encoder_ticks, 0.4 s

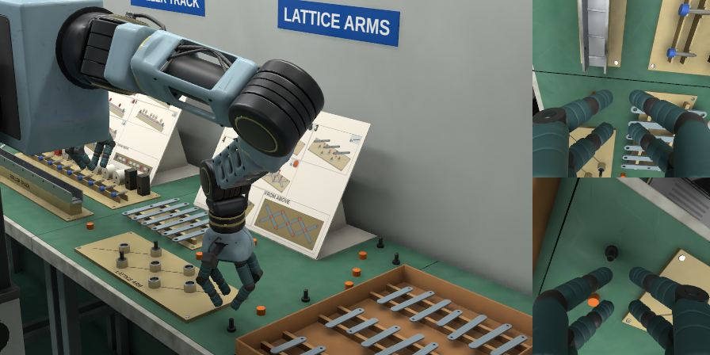R joints 70 82 -123 138 39 -55 -47, 245 -261 55, 8 6 -99, -49 87 1, 15, tips 19 -16 131, 19 15 131, -19 15 131, -19 -15 131. L joints 77 93 -104 127 -100 63 39, 325 335 131, 1 -14 -99, 100 9 0, 14, tips 19 15 131, 19 -15 131, -19 -15 131, -19 15 131. Torso joints 792. Base. Camera -491 -1167 662, 63 70 -32, 74 -67 1
2841,2985,643,3621,2492,1419,1509,15,19,-16,131,19,15,131,-19,15,131,-19,-15,131,2927,3103,863,3487,914,2767,2492,14,19,15,131,19,-15,131,-19,-15,131,-19,15,131,792,0,0,2048

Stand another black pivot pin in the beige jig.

2837,3009,641,3605,2493,1440,1481,15,19,-16,131,19,15,131,-19,15,131,-19,-16,131,2927,3102,863,3488,913,2767,2493,15,19,16,131,19,-16,131,-19,-16,131,-19,16,131,792,0,0,2048
